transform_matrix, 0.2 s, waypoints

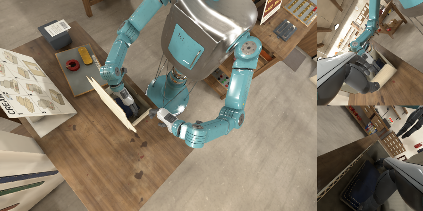R 546 4 9, 11 0 -99, -1 100 0, 96, tips 15 -33 110, 22 126 111, 4 126 112. L 515 187 142, 17 -23 -96, 3 97 -22, 34, tips 16 -23 124, 21 -71 126, 4 -71 125. Base. Camera 716 245 822, -35 -14 -93, -71 68 16
right matrix: -0.994 -0.008 0.113 0.546 -0.008 1.000 -0.001 0.004 -0.113 -0.002 -0.994 0.009; gripper: 0.096; thumb: 0.015 -0.033 0.110; index: 0.022 0.126 0.111; middle: 0.004 0.126 0.112
left matrix: -0.985 0.035 0.171 0.515 -0.005 0.974 -0.227 0.187 -0.174 -0.224 -0.959 0.142; gripper: 0.034; thumb: 0.016 -0.023 0.124; index: 0.021 -0.071 0.126; middle: 0.004 -0.071 0.125
base: 0.000 0.000 0.000

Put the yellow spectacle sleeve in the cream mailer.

right matrix: -0.994 -0.008 0.113 0.543 -0.008 1.000 -0.001 0.000 -0.113 -0.002 -0.994 0.070
left thumb: 0.015 -0.023 0.124; index: 0.021 -0.070 0.125; middle: 0.004 -0.072 0.125
